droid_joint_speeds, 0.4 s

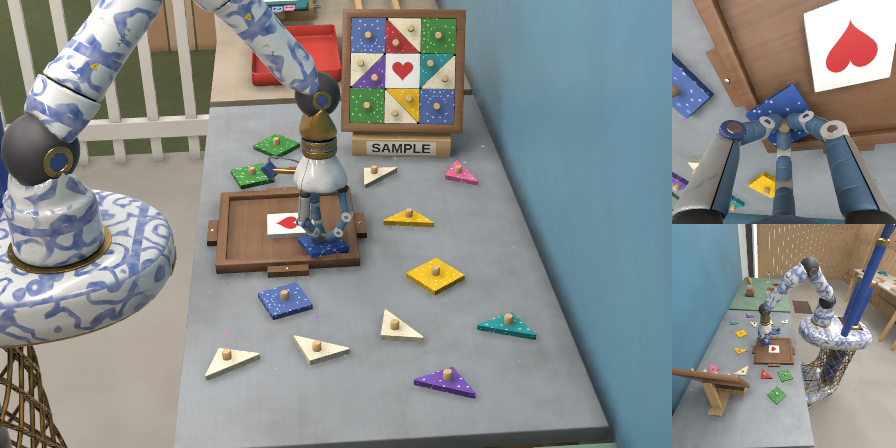R joints -39 40 -23 108 13 38 -34, 475 123 38, -1 -13 -99, 71 69 -10, 8, tips 0 -11 146, 10 6 146, -11 6 146. Torso joints 572. Base. Camera 432 -1361 991, 4 85 -53, 100 -6 -2

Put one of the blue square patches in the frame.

[-0.08, -0.10, -0.05, -0.05, -0.04, 0.17, 0.11, 0.93, 0.000, 0.000, 0.000, 0.000, 0.000, 0.000, 0.000, 0.000, 0.000, 0.000, 0.000, 0.000, 0.000]
